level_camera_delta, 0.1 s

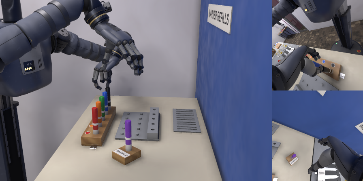R -45 193 820, 0 100 0, 92 0 -39, 96, tips 15 -12 123, 21 106 124, 4 106 125, -13 107 122, -28 104 102. L -147 364 1210, -1 100 0, 76 1 65, 29, tips 15 -25 124, 24 -69 125, 6 -69 126, -10 -40 66, -21 -40 59. Base. Camera 517, 0 31 95, 100 1 0

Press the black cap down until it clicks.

R500500500 L501513500500500500501t500500500i500501500m500500500r500500500l500500500 B500500500
